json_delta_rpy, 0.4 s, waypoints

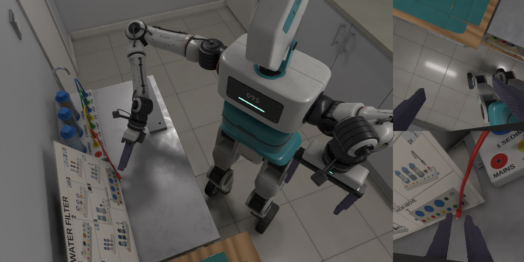R 492 -328 906, 66 7 -75, -65 -44 -62, 23. L 325 297 1229, 0 0 -100, 0 -100 0, 128. Base. Camera 770 267 1962, -46 -36 -81, -63 78 0

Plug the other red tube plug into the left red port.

{"right": {"position": {"x": 23.0, "y": 1.6, "z": -25.8}, "rotation": {"roll": -0.4, "pitch": 0.0, "yaw": -0.4}}, "left": {"position": {"x": 0.5, "y": 0.1, "z": -0.3}}}
